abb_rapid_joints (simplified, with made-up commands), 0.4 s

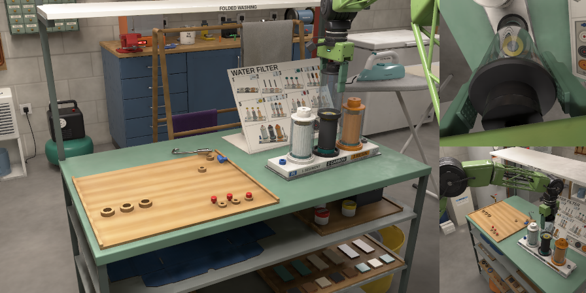R joints 10 38 72 0 70 -110, 953 -163 249, 0 0 -100, 98 17 0, 73. Torso joints 546. Base. Camera -224 540 592, 89 -26 -38, -28 -96 0
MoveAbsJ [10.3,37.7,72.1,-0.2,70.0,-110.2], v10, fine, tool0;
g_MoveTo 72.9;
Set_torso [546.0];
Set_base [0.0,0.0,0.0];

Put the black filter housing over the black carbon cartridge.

MoveAbsJ [10.3,39.2,76.3,-0.2,64.4,-110.2], v150, fine, tool0;
g_MoveTo 61.9;
Set_base [0.0,-0.1,0.0];
